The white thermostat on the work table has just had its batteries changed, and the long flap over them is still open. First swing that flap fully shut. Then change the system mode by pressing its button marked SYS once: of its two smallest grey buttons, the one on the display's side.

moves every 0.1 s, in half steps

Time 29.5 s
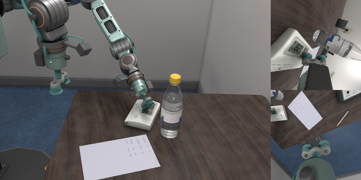C532 R451591397499600500484500401040e390506367 L512642445540549423523413457040e451567533

L501510498
hold
hold
L497504505
L494498510
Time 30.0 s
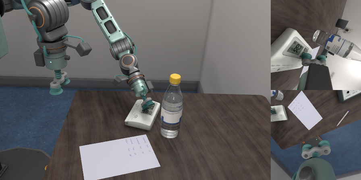C532 R451591397499600500484500401040e390506367 L512642444540549423523413456040e452567532

L492492516
L490482520
L488466523
L487452525
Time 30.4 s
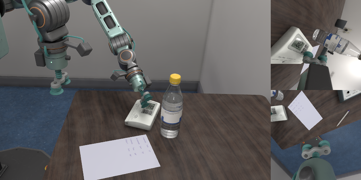C532 R451591397499600500484500401040e390506367 L510637449540549423523413456040e451562537

L488438523
L488432519
L493438515
L496452510
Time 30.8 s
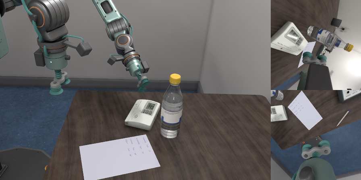C532 R451591397499600500484500401040e390506367 L507624453540549423523413457040e448551544

L497466505
L499478502
hold
L500498500
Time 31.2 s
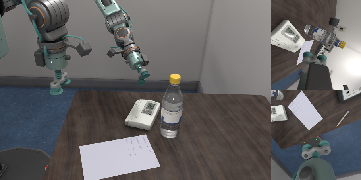C532 R451591397499600500484500401040e390506367 L507618454540549423523413456040e447547545

hold
hold
hold
hold
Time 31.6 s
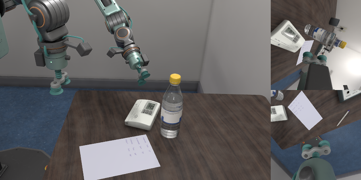C532 R451591397499600500484500401040e390506367 L507618454540549423523413456040e447547545

hold
hold
hold
hold
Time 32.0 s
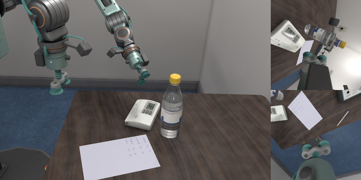C532 R451591397499600500484500401040e390506367 L507618454540549423523413456040e447547545

done
